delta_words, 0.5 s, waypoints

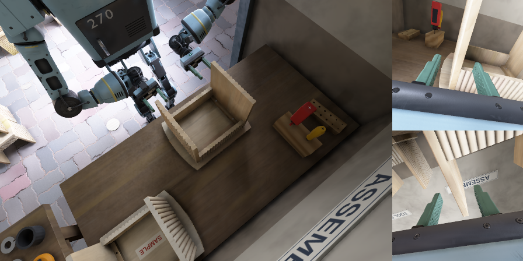R -205 744 388, 60 -14 -78, 78 -10 62, 58. L -1 753 546, 64 1 -77, -77 -1 -64, 58. Base. Camera 880, -6 94 33, 100 6 0

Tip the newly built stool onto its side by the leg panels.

R left 7 down 25 near 8 tipnear 6 cw 1 tipleft 2 L left 1 up 1 near 3 cw 1 tipright 1
